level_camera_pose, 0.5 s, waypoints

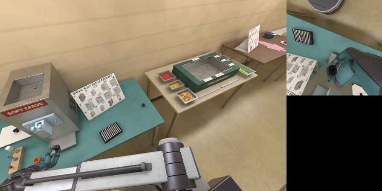R -533 739 213, -9 13 99, 7 99 -13, 26, tips 15 23 122, 24 63 123, 6 63 123, -8 29 64, -17 31 56. Base. Head -26 48. Camera 961, 0 75 66, 100 0 0
R367685303491513599507599487026t500500500i500500500m500500500r500500500l500500500 B500500500 E500500

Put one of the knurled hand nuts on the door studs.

R340677303459493591523596518011t501522493i498488497m500489495r500500499l501500501
